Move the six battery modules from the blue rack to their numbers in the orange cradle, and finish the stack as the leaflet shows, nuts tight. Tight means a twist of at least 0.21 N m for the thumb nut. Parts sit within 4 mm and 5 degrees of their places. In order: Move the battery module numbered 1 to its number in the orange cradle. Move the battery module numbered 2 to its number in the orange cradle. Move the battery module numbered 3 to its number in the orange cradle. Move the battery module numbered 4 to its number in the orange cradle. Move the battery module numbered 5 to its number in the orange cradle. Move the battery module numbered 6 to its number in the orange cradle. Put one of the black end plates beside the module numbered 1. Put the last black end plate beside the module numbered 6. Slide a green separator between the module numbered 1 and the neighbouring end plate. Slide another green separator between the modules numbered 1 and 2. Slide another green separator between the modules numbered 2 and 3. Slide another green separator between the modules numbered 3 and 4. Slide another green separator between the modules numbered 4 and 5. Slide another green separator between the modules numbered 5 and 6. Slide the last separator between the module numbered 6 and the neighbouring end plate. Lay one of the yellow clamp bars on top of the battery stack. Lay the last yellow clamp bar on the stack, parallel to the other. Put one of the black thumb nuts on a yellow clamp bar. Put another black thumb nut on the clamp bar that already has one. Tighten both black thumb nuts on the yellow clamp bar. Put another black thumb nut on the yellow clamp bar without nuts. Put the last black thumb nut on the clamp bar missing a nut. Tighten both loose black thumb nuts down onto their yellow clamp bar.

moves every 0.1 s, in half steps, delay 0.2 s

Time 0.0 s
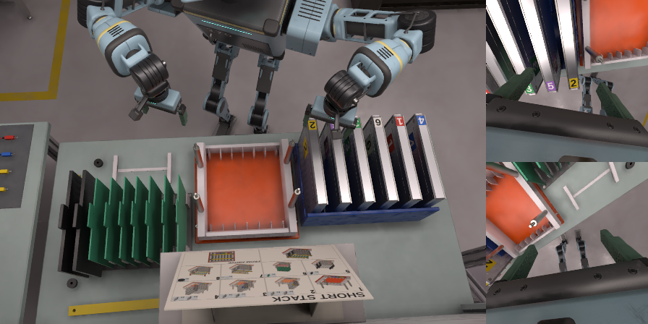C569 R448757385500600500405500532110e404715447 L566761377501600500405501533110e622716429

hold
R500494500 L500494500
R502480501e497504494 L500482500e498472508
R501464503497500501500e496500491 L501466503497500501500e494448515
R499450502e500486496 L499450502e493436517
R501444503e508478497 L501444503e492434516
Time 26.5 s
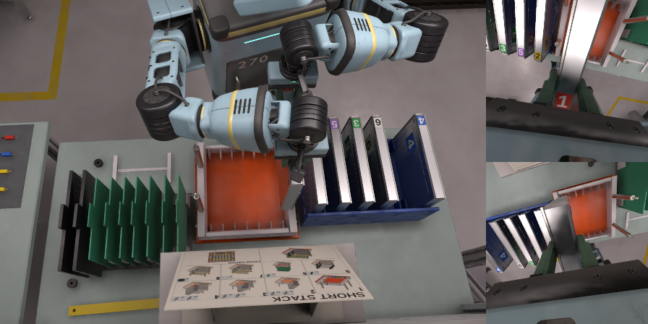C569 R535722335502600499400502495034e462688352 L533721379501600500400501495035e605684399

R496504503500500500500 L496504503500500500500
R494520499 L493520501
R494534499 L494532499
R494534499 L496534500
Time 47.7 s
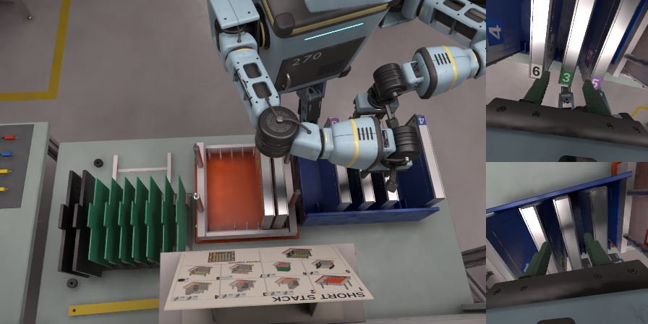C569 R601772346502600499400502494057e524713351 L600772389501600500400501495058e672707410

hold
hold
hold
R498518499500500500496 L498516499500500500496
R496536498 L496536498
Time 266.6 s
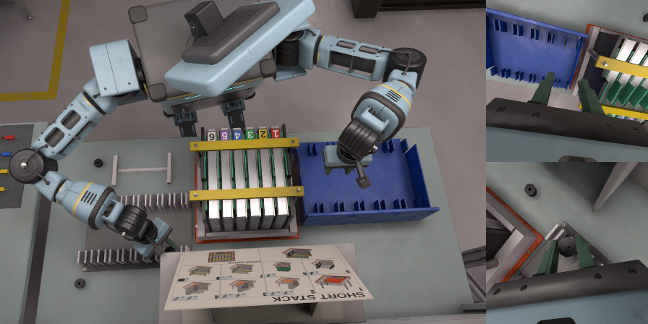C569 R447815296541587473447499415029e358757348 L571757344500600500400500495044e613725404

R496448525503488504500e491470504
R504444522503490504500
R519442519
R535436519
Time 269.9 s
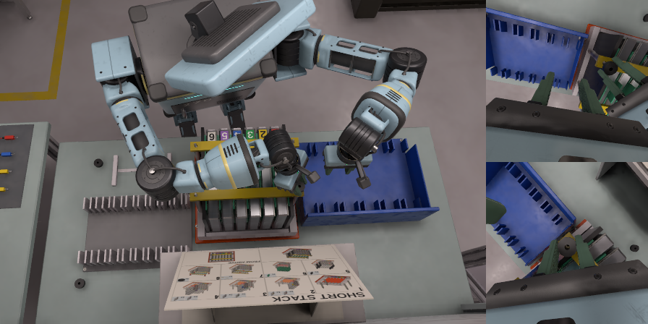C569 R548775336538591481455501411029e453736330 L571757344501600500400501495044e613725404

R497506501
hold
R498504499501500503500
R499504497
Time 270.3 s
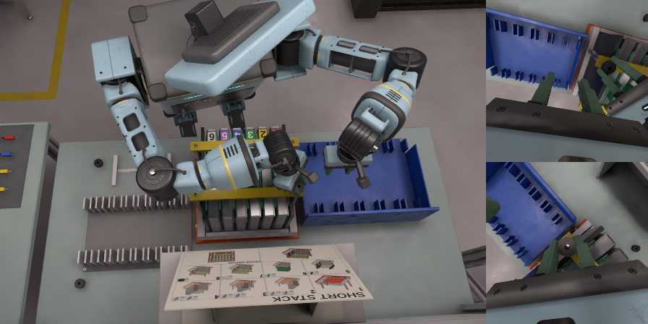C569 R548776336539590481455501411029e452736329 L571757344501600500400501495044e613725404

hold
R502504496500500500500
hold
R504504497
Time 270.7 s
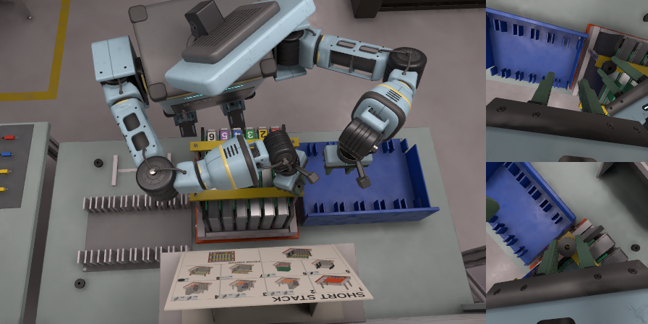C569 R548776336538591482455501411029e453736330 L571757344501600500400501495044e613725404

R504506502
hold
R498504504
hold
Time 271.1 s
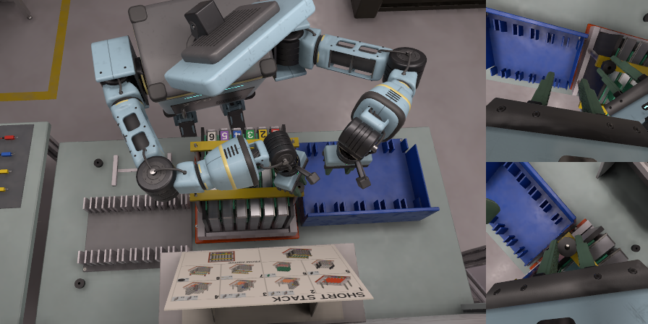C569 R548776336538591481455501411029e453737330 L571757344501600500400501495044e613725404

R495498504
R495500502
R496502503
R497504501
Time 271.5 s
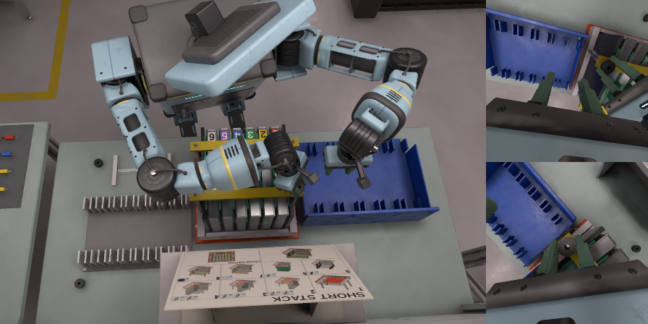C569 R548777336538590481455500411029e453737330 L571757343500600500400500495044e613725404

R497506501
R497506501
hold
hold
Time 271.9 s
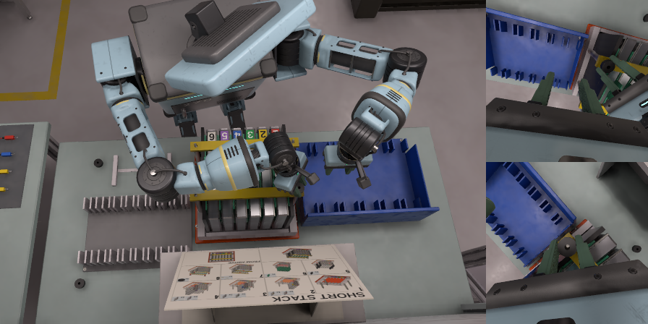C569 R548778336538591481455501411029e453737330 L571757344500600500400500495044e613725404

hold
R497504501
R497506501502500501515
R497506501
hold
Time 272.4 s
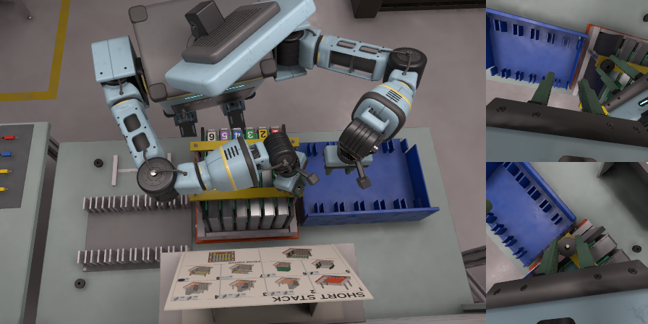C569 R548778336538591482455501411029e453738330 L571757344500600500400500495044e613725404

hold
R500496500
R500478500
R497460501
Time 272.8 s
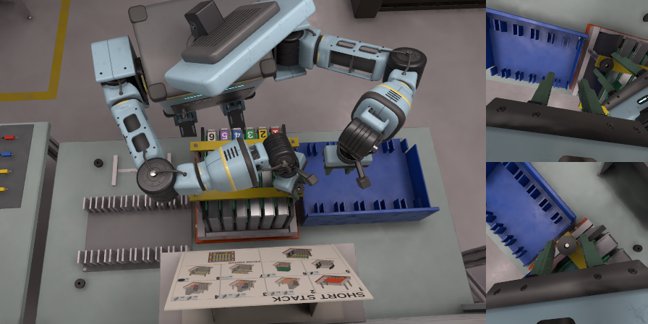C569 R548779336538591482455501411044e453738329 L571757344501600500400501495044e613725404

R489458499499500502500
R478466495
R457478491501498503500e465484486
R435488486503498506500e449490480
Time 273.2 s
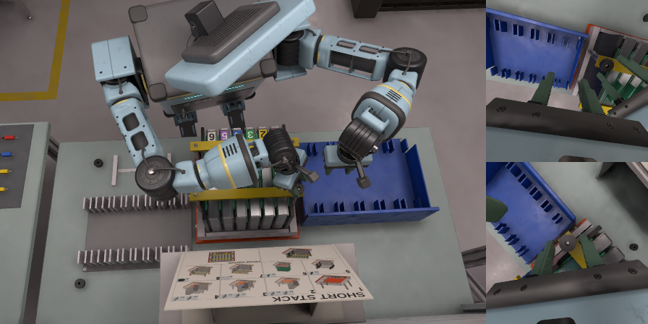C569 R546771336537591482455501411044e451734329 L571757344501600500400500495044e613725404

R421500483504498509500e437498478
R419508482504496509500e434506479
R433512485505496507500e443508484
R452512488503498506500
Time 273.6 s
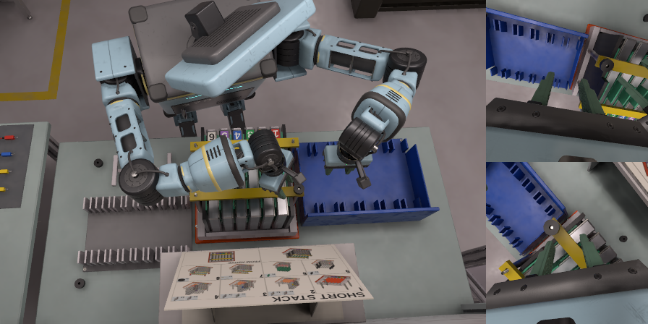C569 R532769333534593484457500410044e438733325 L571757344500600500400500495044e613725404

R476506494
R492504498
hold
hold
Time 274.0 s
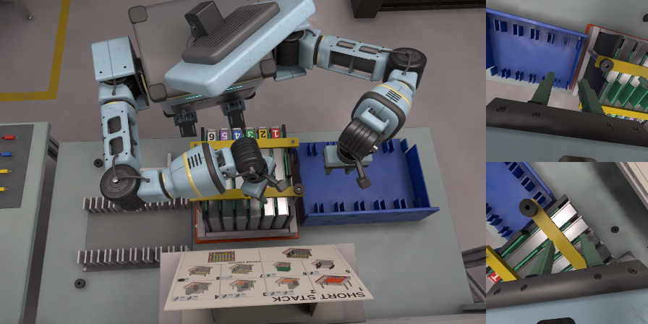C569 R523772331531594486458500409044e433734323 L571757344501600500400500495044e613725404

B500500499
B498501492
B495501480
B491502465
B487503452
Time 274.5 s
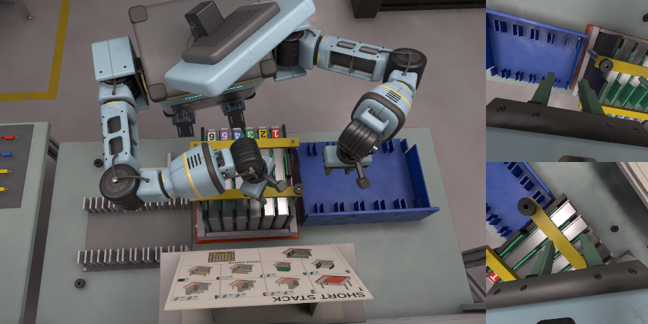C569 R522772331530594486456500410044e430734325 L570757342500600500400500497044e612725401

B484504441
B482505433
B481505428
B481505427
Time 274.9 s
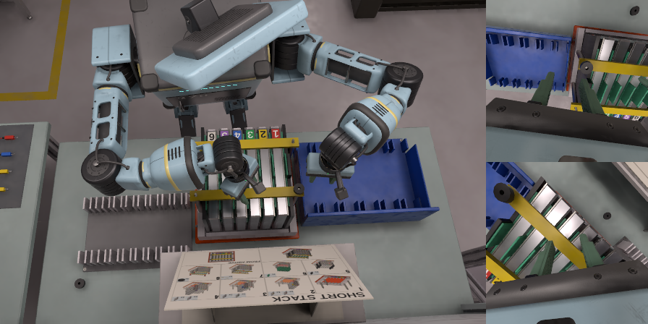C569 R506772331528594481443500418044e412734341 L555757335500600500401500512044e605725385

B482505428
B483505432
B484504439
B487504449
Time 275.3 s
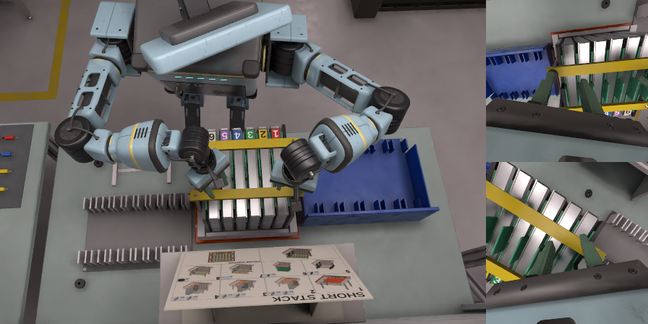C569 R483771335523594475427500432044e394734365 L532757329501600500406501533044e591725367

B490503462
B494502476
B498500490
hold
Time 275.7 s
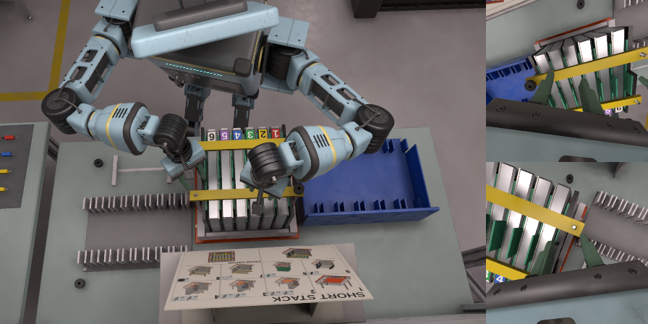C569 R469771340520594472418500443044e386734380 L516757327501600500411501546044e582725358

hold
hold
hold
R482510509502500501500
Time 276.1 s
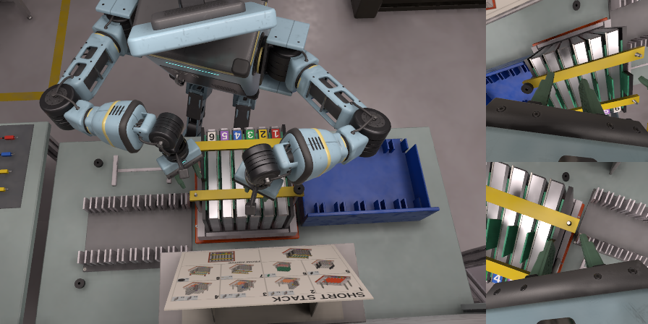C569 R468772340519594472418500443044e386734380 L515757327500600500412501547044e582725357

R461524518504500502500
R440536527507500504500
R428542534509498505500
R420548537510498507500
